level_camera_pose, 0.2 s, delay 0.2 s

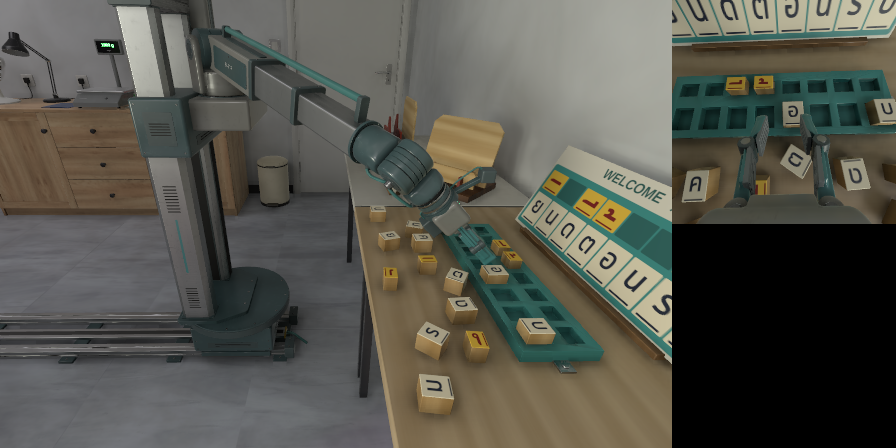R 280 341 568, 71 71 2, 3 0 -100, 41. Base. Camera 421, 1 46 89, 100 -1 0
R570585392571571502503500400041 B500500500

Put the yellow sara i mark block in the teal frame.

R550587401561579502503500400041
